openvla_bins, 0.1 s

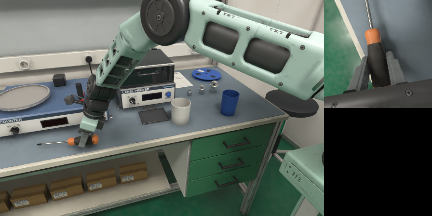R -277 113 749, -42 79 46, -8 -53 84, 29. Camera 1332, 1 -85 -53

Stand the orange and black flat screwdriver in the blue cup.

134 115 123 128 131 123 0
